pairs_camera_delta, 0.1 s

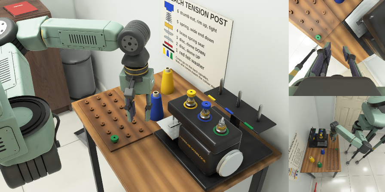R -15 53 888, 4 80 60, 97 11 -22, 36. Base. Camera 715, -3 -80 -59

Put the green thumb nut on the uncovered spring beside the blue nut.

position x=-37 y=+18 z=+30 rotation rx=-0.4 ry=-6.0 rz=-3.8 | base forward=+0 left=+0 turn_left=+0.0
